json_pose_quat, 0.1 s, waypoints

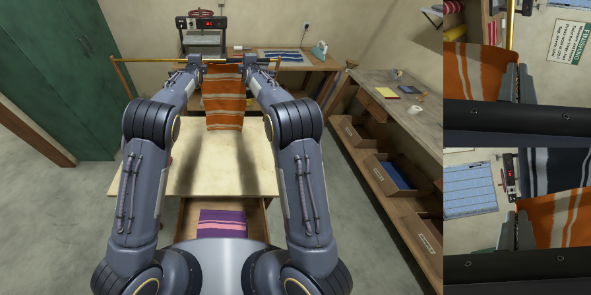R 825 -105 1268, 98 7 -19, -19 0 -98, 2. L 826 97 1266, 98 -7 -19, 19 0 98, 2. Base. Head 0 50. Camera 52 0 1599, 64 0 -77, 0 -100 0
{"right": {"position": [0.825, -0.105, 1.268], "rotation": [0.469, -0.559, 0.531, -0.432], "gripper": 0.002}, "left": {"position": [0.826, 0.097, 1.266], "rotation": [0.469, 0.563, 0.527, 0.430], "gripper": 0.002}, "base": [0.000, 0.000, 0.000], "head": [0.000, 0.872]}

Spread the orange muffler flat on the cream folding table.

{"right": {"position": [0.778, -0.106, 1.237], "rotation": [0.444, -0.578, 0.552, -0.406], "gripper": 0.000}, "left": {"position": [0.779, 0.099, 1.236], "rotation": [0.443, 0.583, 0.549, 0.403], "gripper": 0.000}, "base": [0.000, -0.001, 0.000], "head": [0.002, 0.871]}
